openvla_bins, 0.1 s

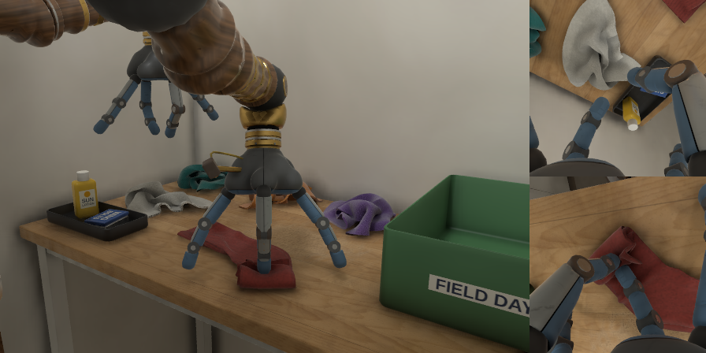R -1 135 711, 1 100 -7, -1 7 100, 0, tips 0 -10 181, 120 0 175, 0 9 178, -121 0 175. L -231 -108 997, 0 97 25, 69 18 -70, 41, tips 0 30 179, 146 0 158, 0 -30 179, -144 0 160. Base. Camera 339, 0 -97 -25

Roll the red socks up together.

128 128 130 132 128 128 33 128 121 130 131 128 126 128 135 130 126 128 127 128 128 128 128 128 128 53 128 128 128 128 128 128 128 128 128 128 128 128 128 128 128
